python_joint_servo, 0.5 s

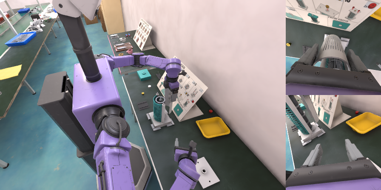R joints 58 100 83 127 160 26 -117, 390 -255 111, 47 75 -47, 85 -53 0, 68. L joints 73 22 110 103 26 136 24, 445 23 196, -1 1 -100, -1 -100 -1, 83. Torso joints 726. Base. Camera 113 -530 812, 19 70 -69, 94 -33 -7
right.servo_j([1.009, 1.753, 1.455, 2.220, 2.796, 0.457, -2.051])
right.gripper.move(0.068)
left.servo_j([1.267, 0.381, 1.923, 1.790, 0.455, 2.368, 0.427])
left.gripper.move(0.083)
torso.move(0.726)
base.move(0.000, 0.000, 0.000)

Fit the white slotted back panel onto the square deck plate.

right.servo_j([1.010, 1.751, 1.453, 2.217, 2.798, 0.460, -2.054])
left.servo_j([1.201, 0.353, 1.898, 1.926, 0.421, 2.373, 0.560])
left.gripper.move(0.079)
